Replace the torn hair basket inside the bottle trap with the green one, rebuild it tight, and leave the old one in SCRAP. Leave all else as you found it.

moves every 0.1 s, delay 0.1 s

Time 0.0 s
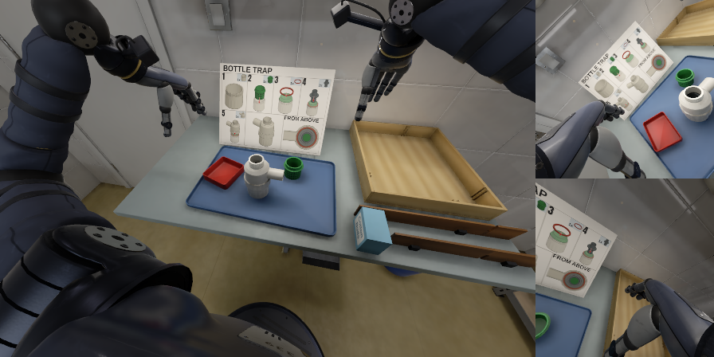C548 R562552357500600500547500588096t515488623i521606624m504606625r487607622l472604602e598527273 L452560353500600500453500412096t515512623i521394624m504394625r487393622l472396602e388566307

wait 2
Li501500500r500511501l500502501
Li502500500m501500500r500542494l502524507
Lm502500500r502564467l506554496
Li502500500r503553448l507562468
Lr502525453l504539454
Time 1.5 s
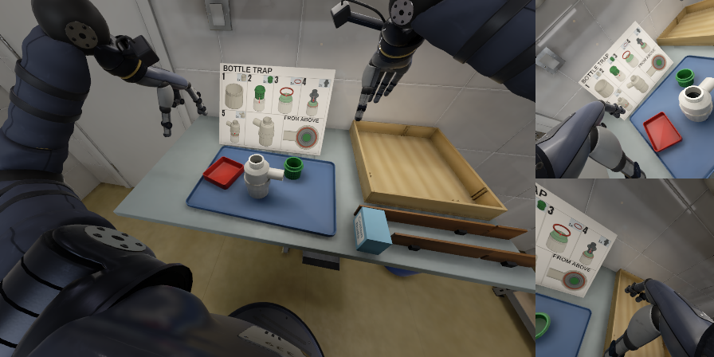C548 R562552357500600500547500588096t515488623i522605624m504606625r487579621l473591608e598527273 L452560353500600500453500412096t515512623i524395624m506394625r490460566l479461560e388566307

Ri501500500r502476454l504461454
Rr501496475l502487462
Rr500500493l500501484
Rl501500495
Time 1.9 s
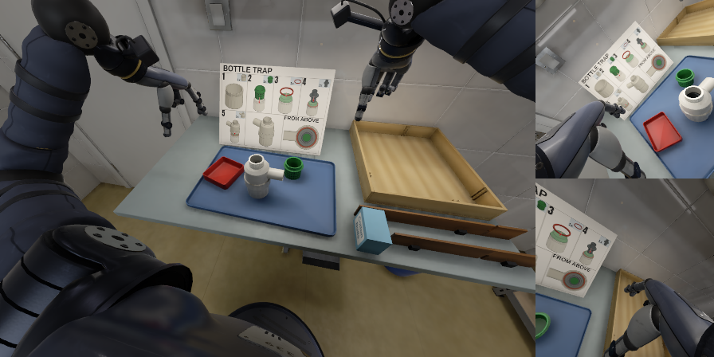C548 R562552357500600500547500588096t515488623i524605624m506606625r490540569l478539563e598527273 L452560353500600500453500412096t515512623i524395624m506394625r490460566l479461560e388566307

R500502498500499502500r500500498
R499504496501499505500t500501500i500499500m500499500l501500498
R498509491503497511500t500505501i500495501m500495500
R497515485505495517500l500500499
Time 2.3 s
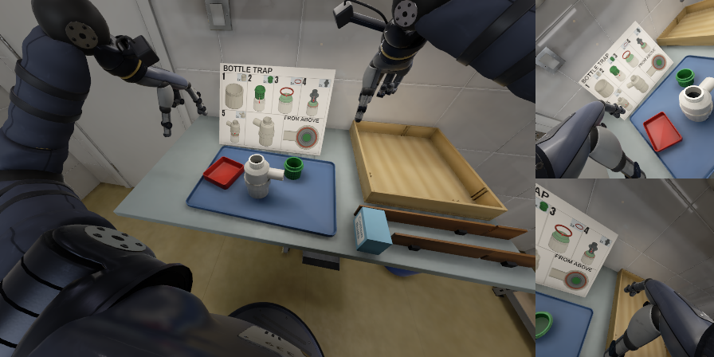C548 R562553356495600501546501589096t515488623i524604625m506606625r490540566l479539560e602530271 L452560353500600500453500412096t515512623i524395624m506394625r490460566l479461560e388566307

R496521479506493523500t500504501m501500500
R495524476507493526500t500507502i500496501m500499501r500500499l500500499
R493527475507492529500t500501500i500499500m500498500r500501500l501500500
R492528474508491531500l501500500
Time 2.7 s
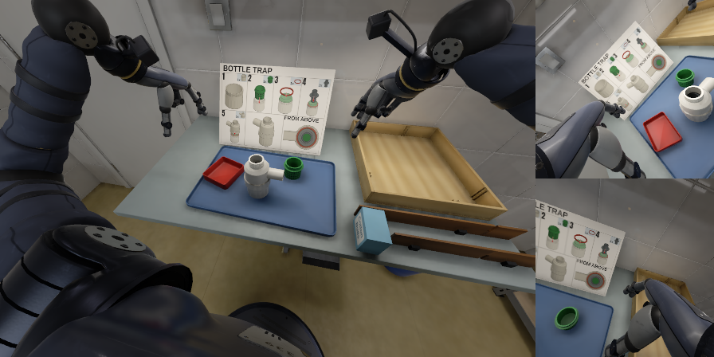C548 R558562348462592509535506593091t515495625i524599626m506603626r490540566l479539559e619547260 L452560353500600500453500412096t515512623i524395624m506394625r490460566l479461560e388566307

R492529474508491531500r500500501
R493528475508491530500t500498500i500501500
R492528476507491529500
R491528476507491529500
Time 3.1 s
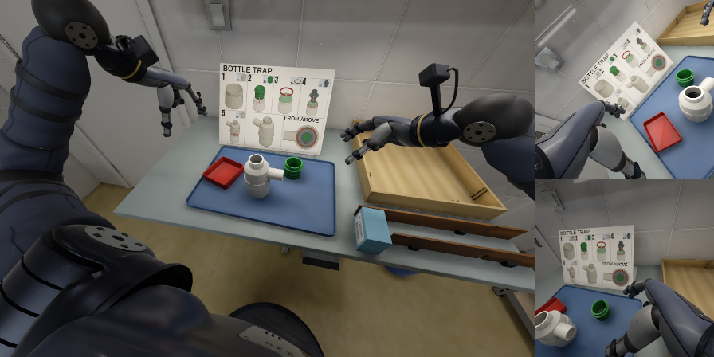C548 R553573337426566511520506598092t515493624i524600625m506600625r490540566l479539560e628570243 L452560353500600500453500412096t515512623i524395624m506394625r490460566l479461560e388566307

R491527478507492528500
R492525480506493525500
R494519485505495519500
R497512491503497512500
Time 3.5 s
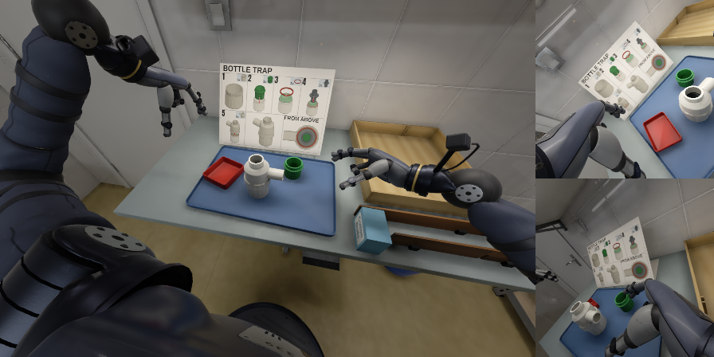C548 R549583328406533506507502600092t515493625i524600625m506600625r490540566l479539560e627589230 L452560353500600500453500412096t515512623i524395624m506394625r490460566l479461560e388566307

R498506496502498507500
R498503498
hold
hold
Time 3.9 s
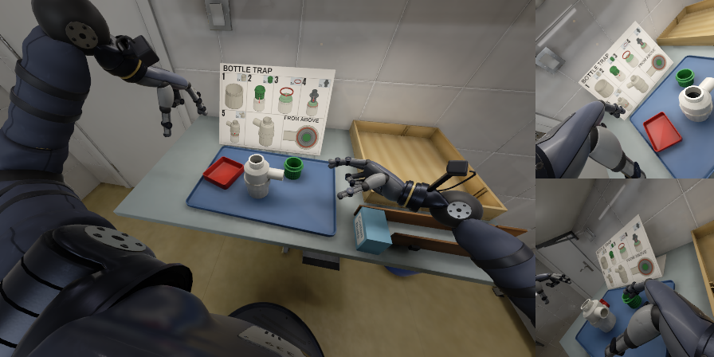C548 R548585326403524505505500600092t515493625i524600625m506600625r490540566l479539560e625594228 L452560353500600500453500412096t515512623i524395624m506394625r490460566l479461560e388566307

hold
R500498500 L500497500
R500491500e500491500 L500490500e500490500
R500482499e500482500 L500482499e500482500
R500475499e501476500 L500475499e499475499
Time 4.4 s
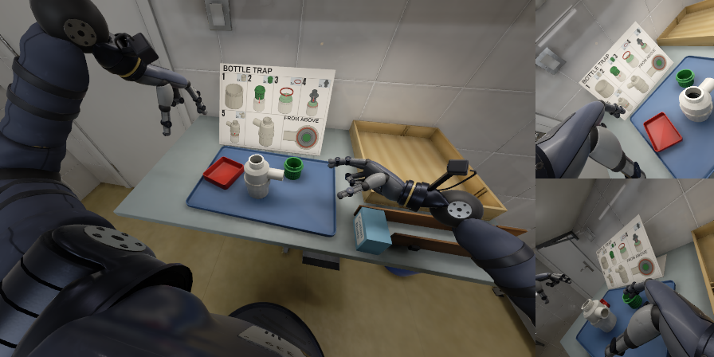C548 R548584326403524505505500600092t515493625i524600625m506600625r490540566l479539560e625592228 L452559353500600500453500412096t515512623i524395624m506394625r490460566l479461560e388564307

R500474499e501476501 L500474500e498472499
R500477500e500478501 L500477500e499476500
R500480500e500480500 L500479500e500480500
R500482500e499481500 L500482500e501483501
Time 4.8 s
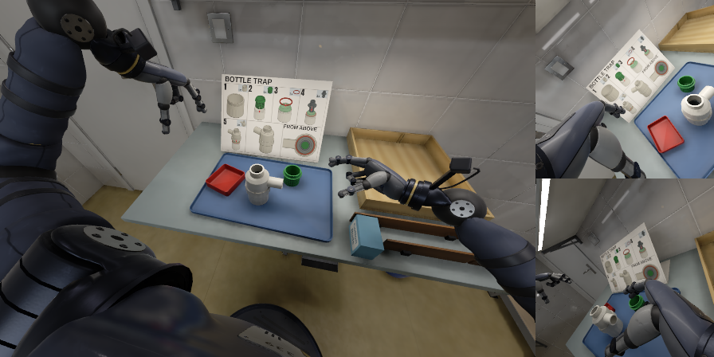C548 R548583326403525505505500600092t515493625i524600625m506600625r490540566l479539560e626592229 L452558353500600500453500412096t515512623i524395624m506394625r490460566l479461560e387563306

R500487500e498484499 L500487500e503490502
Re499491499
hold
hold
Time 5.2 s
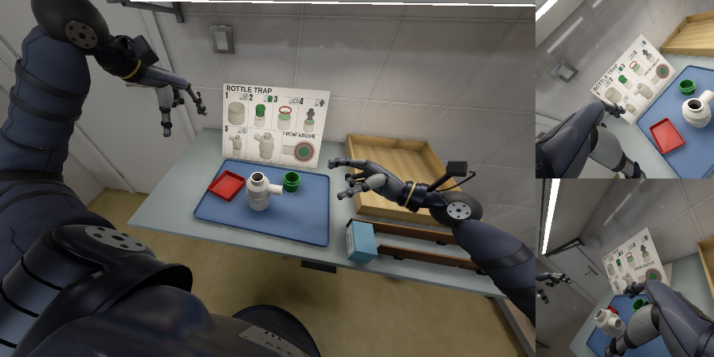C548 R548585326403525505505500600092t515493625i524600625m506600625r490540566l479539560e625594228 L452560353500600500453500412096t515512623i524395624m506394625r490460566l479461560e388567307

hold
hold
hold
L501500500500501500500
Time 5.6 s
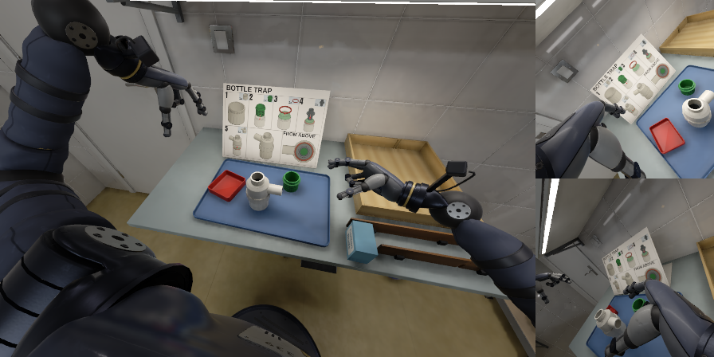C548 R548585326403525505505500600092t515493625i524600625m506600625r490540566l479539560e625593228 L452560353500600500453500412096t515512623i524395624m506394625r490460566l479461560e388566307

L502503500499503501500
L503506499498506502500e502501502
L505508499497509502500e504503504
L506510499497512503500e505506506
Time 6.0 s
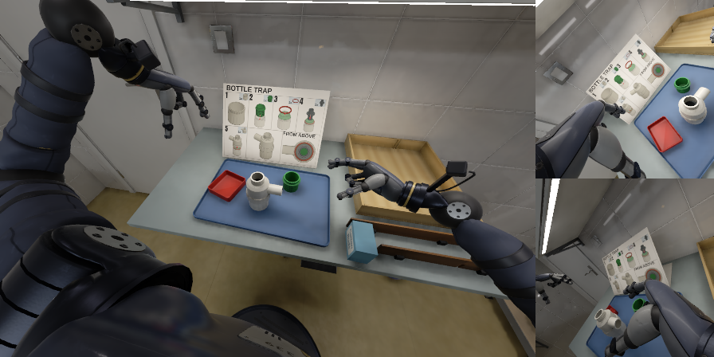C548 R548585326403525505505500600092t515493625i524600625m506600625r490540566l479539560e625593228 L453562353498600497446496416096t515512623i524395624m506394625r490460566l479461560e389567308

L508512498496514503500e506506507
L510514498495517503500e507506508
L512515497495520504500e508505509
L514516496496523504500e508506509
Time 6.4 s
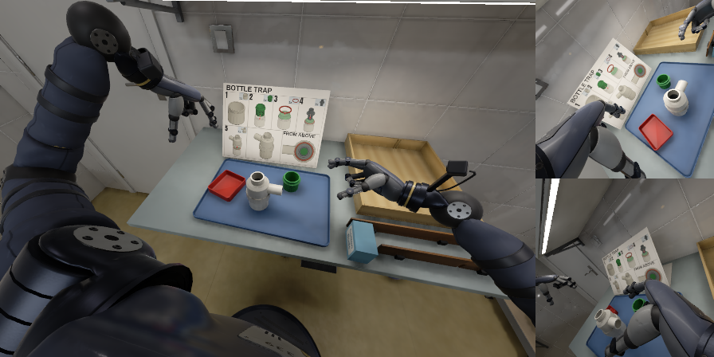C548 R548585326403525505505500600092t515493625i524600625m506600625r490540566l479539560e625593228 L457568352491599492428488432096t515512623i524395624m506394625r490460566l479461560e392569311

L516516496496526503500
L518517496495528502500e513506513
L520517495496530502500e514504514
L522516494497532501500e514502514
